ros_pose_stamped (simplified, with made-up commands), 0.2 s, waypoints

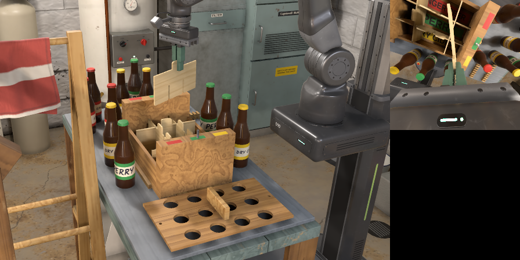R 503 -145 283, -1 -1 -100, 45 -89 0, 3. Base. Camera 1050 1099 741, -39 -81 -44, -90 43 3
pose: {position: {x: 0.5033, y: -0.1446, z: 0.2829}, orientation: {x: 0.973, y: 0.232, z: -0.004, w: 0.002}}
gripper: {position: 0.0034}
base: {forward: 0.0000, left: 0.0000, turn_left: 0.000}

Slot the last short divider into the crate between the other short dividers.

pose: {position: {x: 0.5178, y: -0.1083, z: 0.2804}, orientation: {x: 0.989, y: 0.151, z: -0.001, w: 0.000}}
gripper: {position: 0.0000}
